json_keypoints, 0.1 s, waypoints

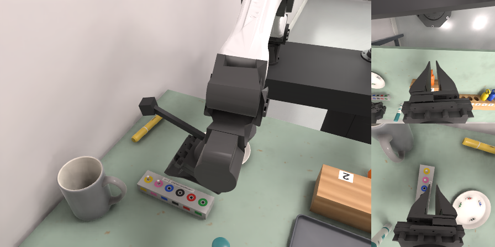R 529 -413 52, -3 -42 -91, -100 6 0, 14. L 272 -19 110, 0 -1 -100, -1 100 -1, 14. Camera 862 -247 489, -70 -28 -66, -35 94 -3
{"right": {"points": [532.6, -362.7, 161.2, 546.4, -414.4, 52.5, 512.2, -412.2, 52.5]}, "left": {"points": [271.6, -17.6, 230.3, 271.9, -2.2, 110.1, 272.3, -35.9, 110.5]}}

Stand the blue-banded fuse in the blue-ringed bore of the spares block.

{"right": {"points": [515.5, -389.8, 185.1, 529.7, -410.9, 66.6, 497.4, -399.5, 65.6]}, "left": {"points": [271.5, -17.7, 230.4, 271.9, -2.3, 110.2, 272.3, -35.9, 110.6]}}
